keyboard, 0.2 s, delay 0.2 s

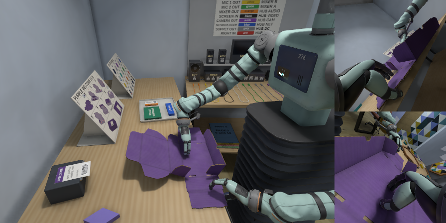R 79 576 673, 0 100 0, 1 0 -100, 33, tips 13 17 104, 17 63 105, 3 63 105. L 171 580 447, -57 74 36, 63 67 -39, 39, tips 14 -12 105, 18 -64 105, 4 -64 105. Base. Camera 590, -1 48 88, 100 2 0

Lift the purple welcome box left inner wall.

R> z2 L> r7 x14 thumb 0 -1 -1
